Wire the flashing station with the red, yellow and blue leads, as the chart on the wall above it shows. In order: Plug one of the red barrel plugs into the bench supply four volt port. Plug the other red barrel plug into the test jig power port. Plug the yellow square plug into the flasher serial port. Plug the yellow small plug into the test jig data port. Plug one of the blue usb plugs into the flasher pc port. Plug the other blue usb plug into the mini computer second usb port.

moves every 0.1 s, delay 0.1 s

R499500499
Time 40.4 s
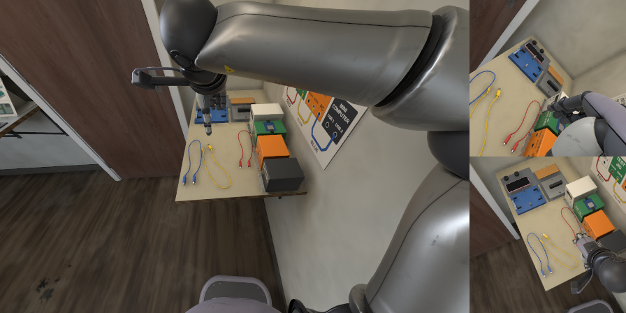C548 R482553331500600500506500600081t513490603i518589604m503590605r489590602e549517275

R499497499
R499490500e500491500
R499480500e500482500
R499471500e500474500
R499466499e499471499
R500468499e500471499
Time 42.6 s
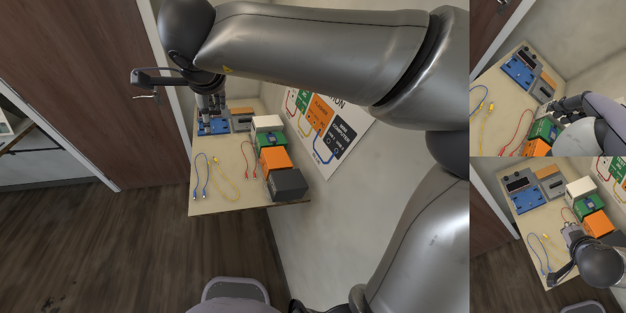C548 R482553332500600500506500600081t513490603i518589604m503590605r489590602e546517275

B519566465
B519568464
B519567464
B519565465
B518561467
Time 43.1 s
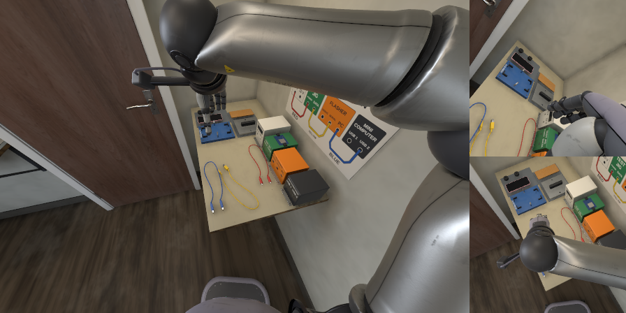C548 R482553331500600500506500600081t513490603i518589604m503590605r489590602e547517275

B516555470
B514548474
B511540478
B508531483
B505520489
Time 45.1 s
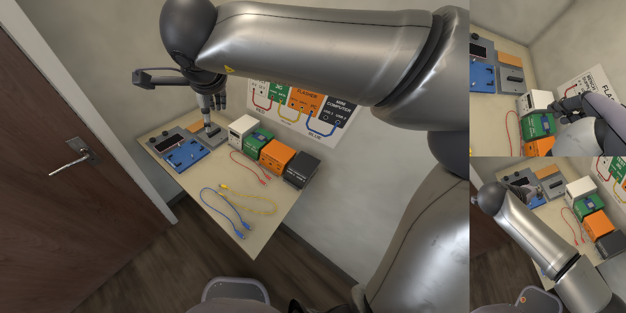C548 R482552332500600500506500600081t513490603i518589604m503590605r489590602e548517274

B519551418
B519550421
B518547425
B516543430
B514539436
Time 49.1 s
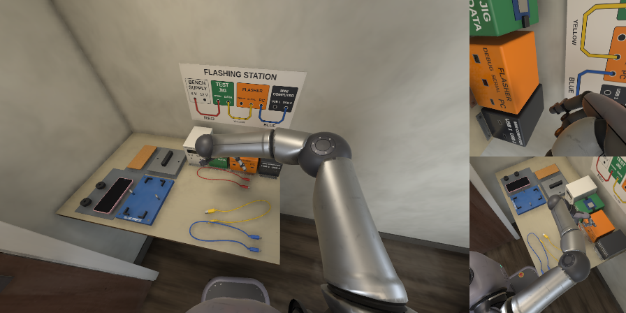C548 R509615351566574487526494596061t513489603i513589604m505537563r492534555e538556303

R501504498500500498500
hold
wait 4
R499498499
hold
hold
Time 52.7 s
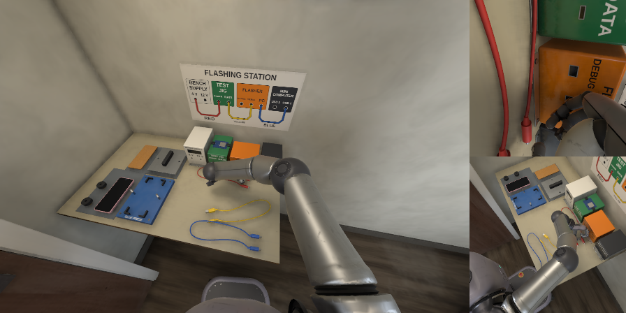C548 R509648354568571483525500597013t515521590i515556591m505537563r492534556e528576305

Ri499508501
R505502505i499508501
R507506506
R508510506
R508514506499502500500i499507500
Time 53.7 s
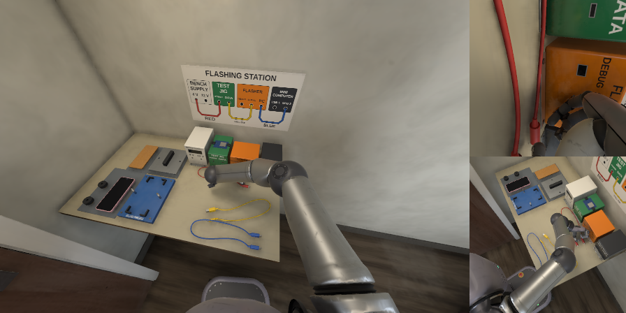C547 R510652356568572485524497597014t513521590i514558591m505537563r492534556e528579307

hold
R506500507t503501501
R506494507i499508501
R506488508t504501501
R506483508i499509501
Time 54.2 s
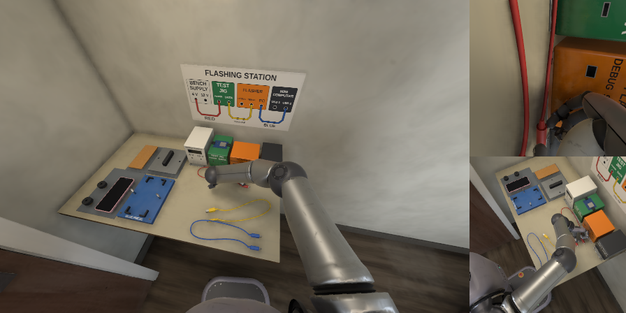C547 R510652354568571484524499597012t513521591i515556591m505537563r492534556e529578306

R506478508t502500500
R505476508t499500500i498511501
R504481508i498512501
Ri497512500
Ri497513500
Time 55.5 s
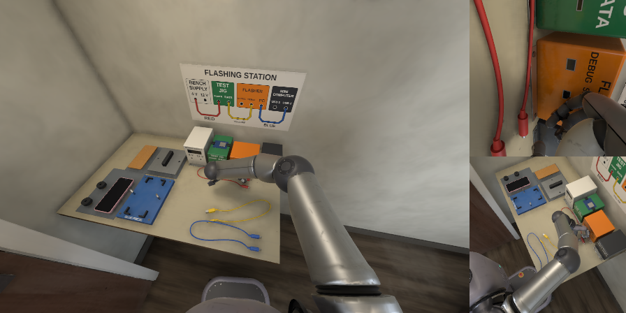C547 R511646353569571483524500597012t515522591i514557592m505537563r492534556e530574306

R502495505514494504500e514493501
R501496506516493505500i497509500
R501496507516493505500i498507499
R501497507516493505500i498505499
R500497507516492505500
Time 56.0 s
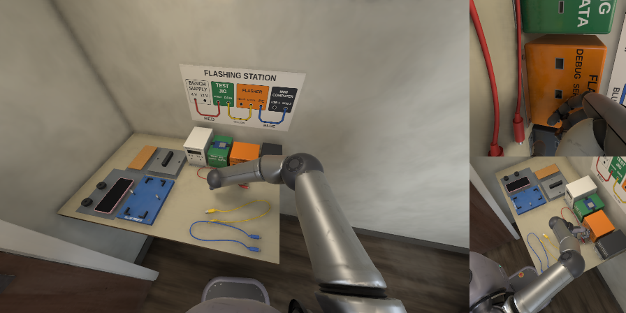C548 R511646354565576503515483597013t515522591i514560592m505537563r492534556e535572306

R500497506514493505500i498504500
R500498505510495504500i498503500
Ri498502500
hold
R500498503501500500500i499501500
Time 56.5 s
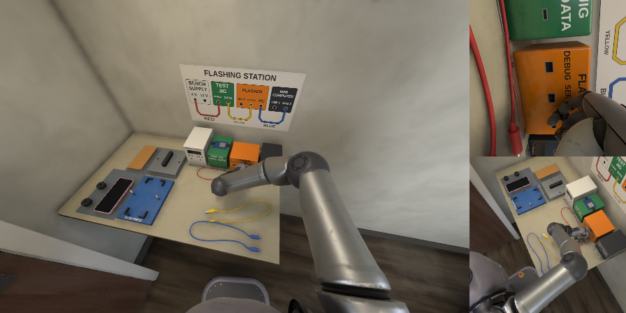C548 R511646356561577518509471595013t515522591i514560592m505537563r492534556e537571305

Ri499500500
Ri499500500
R500498501i499500500
R500501499501499500500i499500500
R500505496502498501500i499500500
R501511496503497501500i499499500
R501516497
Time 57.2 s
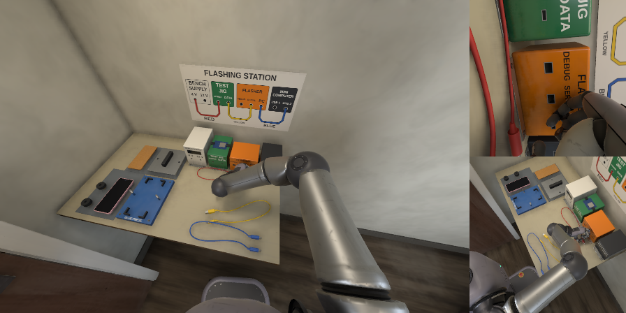C548 R511647355561577520508469595012t515523591i514558592m505537563r492534556e537571305

R500515497495501498500i500498500
R499512497486506493500
R498509497480508491500
R498508497479508491500
R498506497482506493500
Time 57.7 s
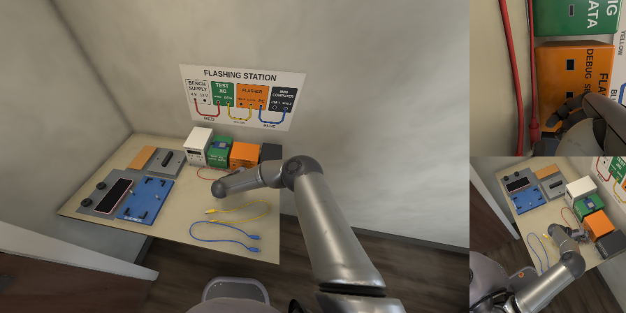C548 R511652354566575508511480597011t514523591i514557592m505537563r492534556e533575305

R499505498486504495500
R499503498
R499501499496501498500
hold
hold
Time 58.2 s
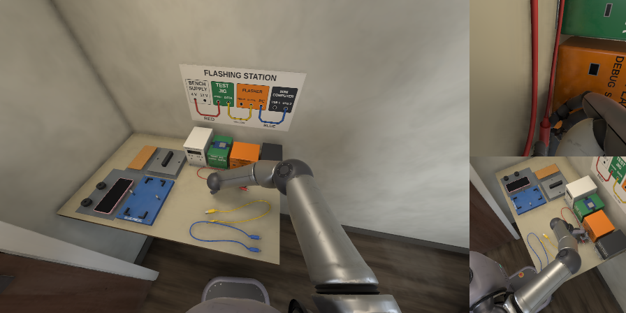C548 R511654353570571493515495599011t514523591i514557592m505537563r492534556e530577305

hold
Rt500503500i500496500
R500500499t501504500i501495500
Ri501495500
Ri501495500
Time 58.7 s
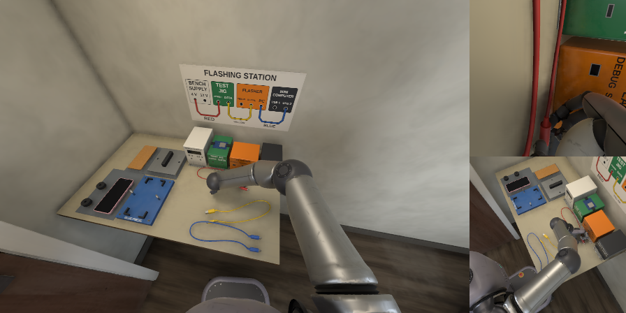C548 R511654353571570493515495599006t514526591i515553592m505537563r492534556e530577305

Rt500502500i500495500
R500500500i500495500
Rt500502500
Rt501502498i501496497m500500499r500500499
Rt501509495i502490493m500500497r500500498
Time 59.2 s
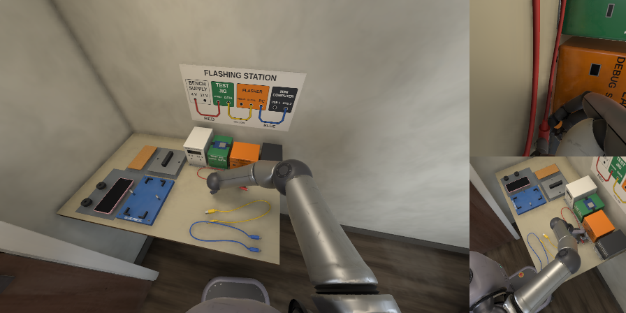C548 R511654353571570493515495599003t514527591i515548592m505536563r492534556e530577305

Rt503516490i504484488r500500497
Rt502513493i503488492m500500497
Rt502508496i502492495m500500497r500500498
Rt501507496i501493496r500500498
Rm500500497r500500498
Rt501507497r500500498
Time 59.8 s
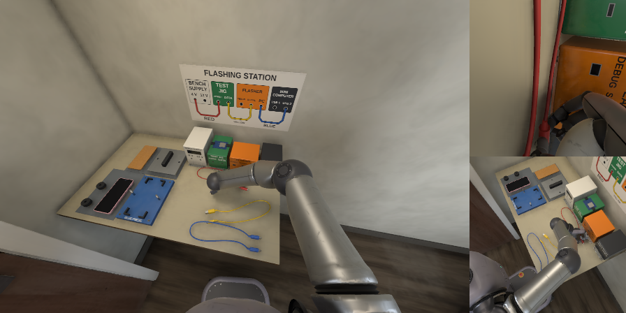C548 R511654353571570493515495599002t514527590i515548591m505537558r492534552e530577305

hold
Rm500500498r500500498
Rt502509496i502491496m500500498r500500498
hold
R500499499
R499494497t501510496i501491495m500501498r500501499
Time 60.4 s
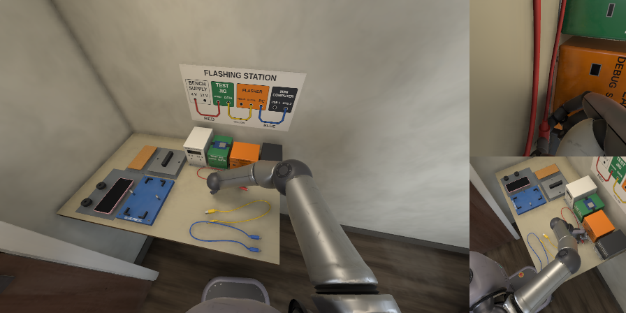C548 R511654353571570493515495599002t515527590i517547592m505537554r492534549e530577305

R498487496t502512495i501489494
R494476494500495500500i500490494r500501499
R487469492500489500500t502509496i500491495r500501499
R471469493500480500500e503474499
R455473495500473500500r500501499e492477498
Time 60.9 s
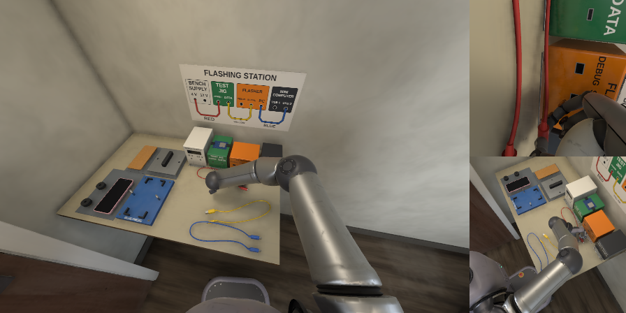C548 R509647351571571498508495600002t515527590i516547592m505538552r492535548e532570305

R441479499500467499500e485483497
R433484501500464499500e480488497
R430488504499462499500
R430490506499461499500t501510495
R430490509500460500500t501512493i502489493
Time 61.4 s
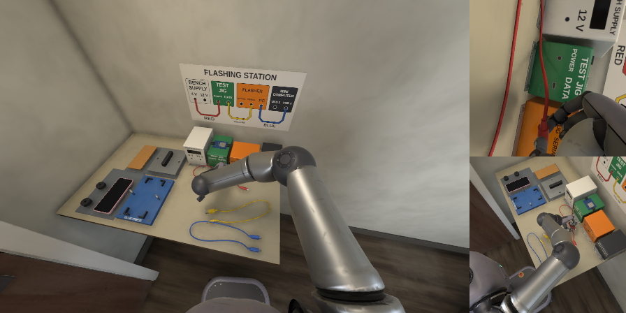C548 R485640353565570529464496593003t515527590i515547592m505538552r492536547e525565304

R430490512500460500500t502514492i503487492
R431490514500460500500t502516491i503485490
R433490517500461500500t502518490i502484489e486504497
R438491518500461500500t503519488i504482487
R445493519500461500500
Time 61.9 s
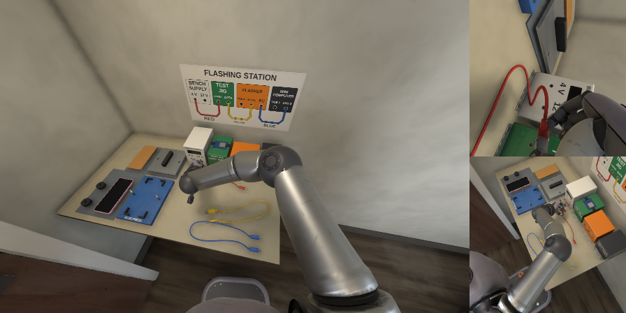C548 R458636359542570558421497562002t515527590i516547592m505538552r492536547e518564302

R455497520500462499500
R467501520499466499500
R480505519499477499500
R491507517498488499500
R497505512
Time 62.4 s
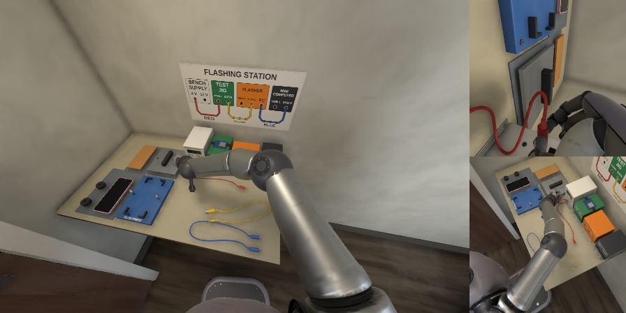C548 R442636367515570570403499522002t516527591i515547592m505538552r492536547e514567301

Rt500516491i503486491
Rt500511494i502490494m500501499r500501499
Rt500509495i502492495
hold
Rm500500501
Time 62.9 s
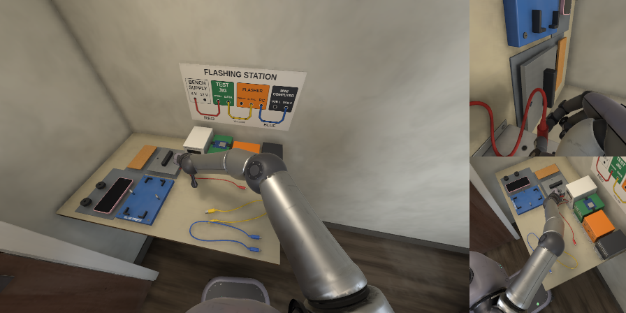C548 R441637370514571569402500520003t515528590i517547592m505539552r492537546e512568301

hold
hold
R500502500
R501507503501500500500
R501511505
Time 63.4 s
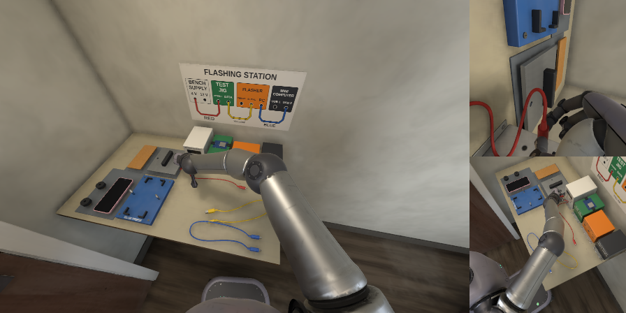C548 R441637370514571569402500521003t515528590i517547592m505538553r492537546e512568301

R501513506501499499500
R501513507
R501512506501499499500
R501509506502500500500
R501505505
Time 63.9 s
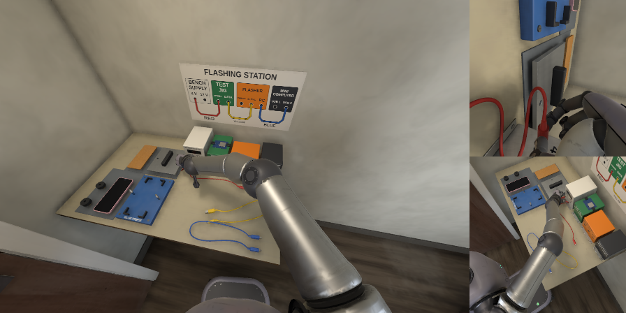C548 R442642373514570570402500520003t515528590i517547592m505538553r492537546e511573300

R501502505
R501500504500500500500
R500499503
hold
hold
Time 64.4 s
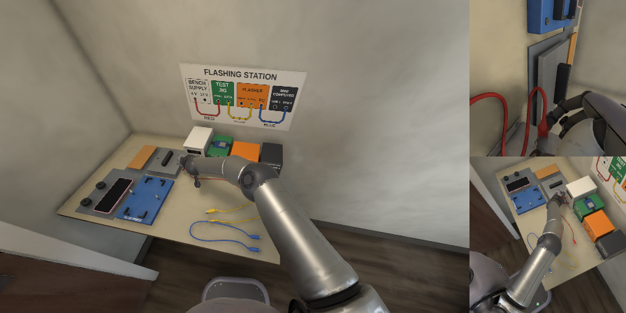C548 R442643374514569571402500520003t515528590i517547592m505538553r492537546e510575300

Rt502511495i501489494r500499501
Rt502513494i501488492
Rt502515492i502486491
Rt502517490i504484489
R502500501t502519488i504482487
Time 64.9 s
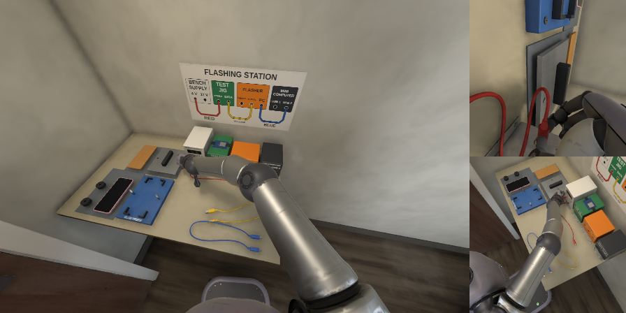C548 R442643375514569571402500520003t516527590i515547592m505538553r492536547e510575300

R502500503
R503500506
R504500508
R505500510
R505500512e499506498
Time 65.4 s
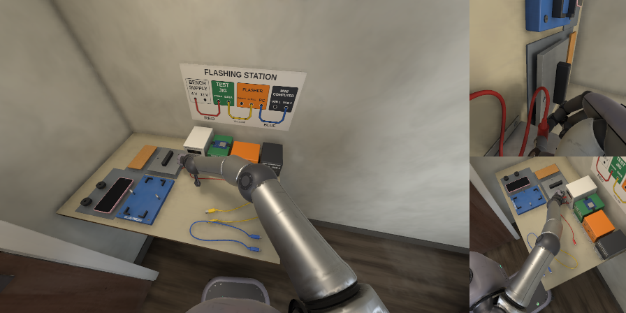C548 R442643376514570571402500519002t516528590i516547592m505538553r492536547e509575300

R506499513
R506499513
hold
R506500510
hold
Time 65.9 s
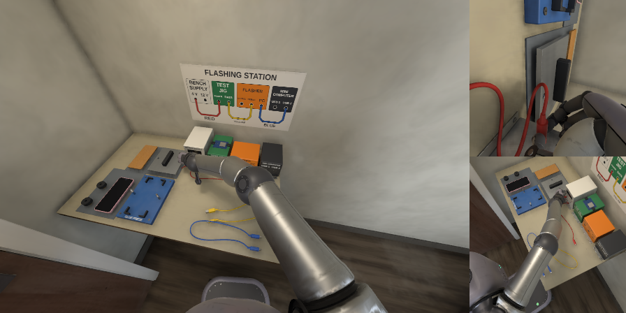C547 R442643378514570570402500519002t519528590i516547592m505538553r492536547e508577300

hold
hold
hold
hold
R505500506t497518489
R505499507
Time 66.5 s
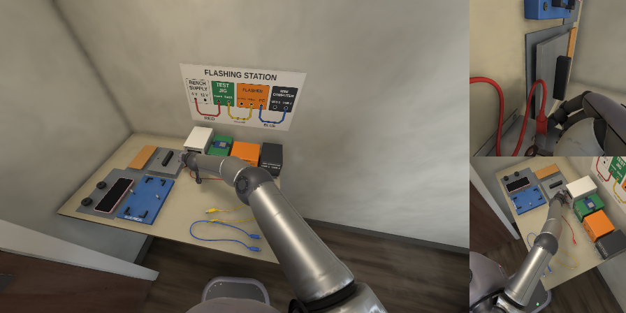C548 R443643379514570570402500519002t519528590i516547592m505538553r492536547e508577300

R506499507
R506500507
hold
R506501508
R505501508
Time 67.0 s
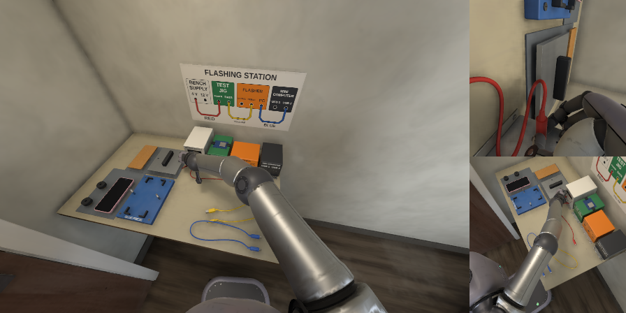C547 R443643379514570570402500519002t519528590i516547592m505538553r492536547e507577300

hold
hold
R505500508t496518489i504482487
hold
hold
hold
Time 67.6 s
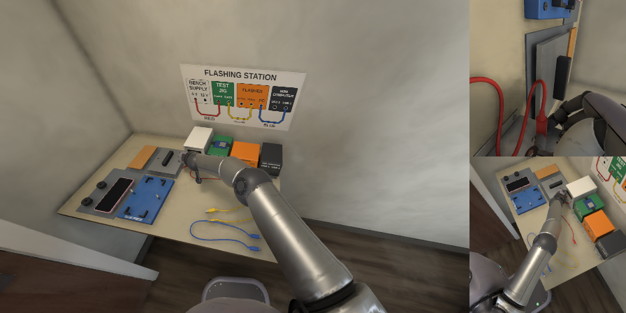C547 R442643379514570570402500519003t518527590i516547591m505538553r492536547e507578300

Rt499519489
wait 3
R507499508
hold
R508500508
hold
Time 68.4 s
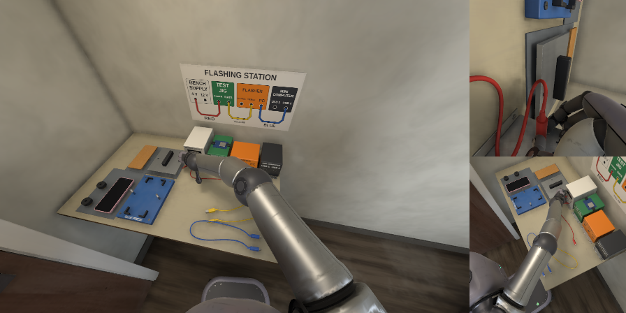C547 R443643379514569571402500519003t518527590i516547591m505538553r491536547e507578300

R507501508
R506501508
hold
R506500508
Re506502502
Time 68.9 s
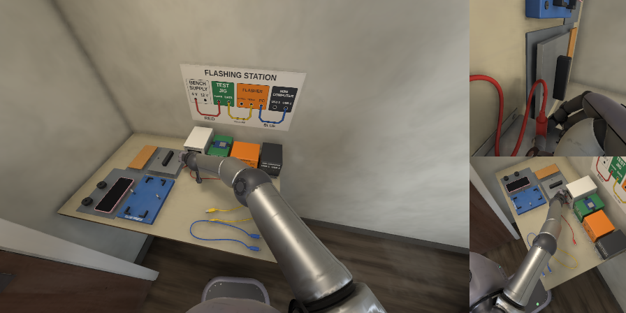C547 R442643380513569571402500519003t518527590i516546591m505538553r491536546e506578300

hold
hold
R507500508
hold
hold
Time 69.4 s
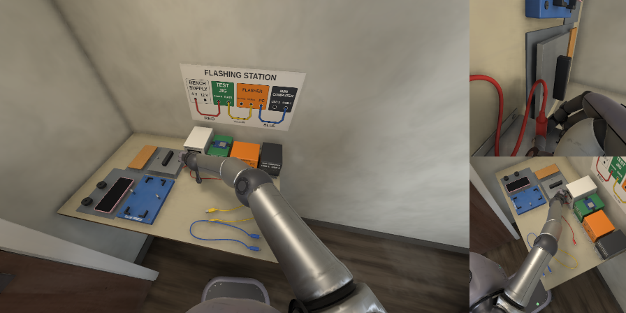C547 R442643380513569571402500519003t518527590i516546591m505538553r491536546e507579300

R506500504t499519489i503484489
R505500501t499517491i503486491
R503500498t499515492i503487492
R502500496t499514492
R502500496t499513493i503488492
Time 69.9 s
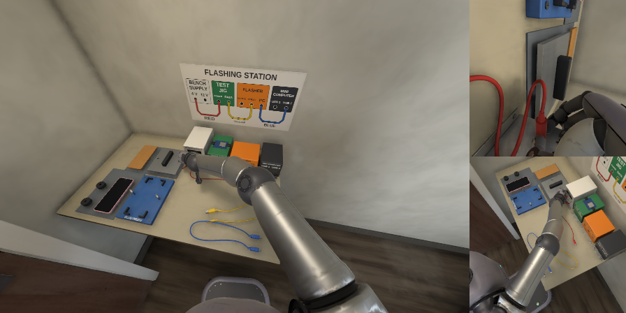C548 R443643378514569571402500519003t517527591i515547592m505538553r491536547e509577300

R502500496
Rt500512493i503488492
Rt500511494
Ri503488492
hold
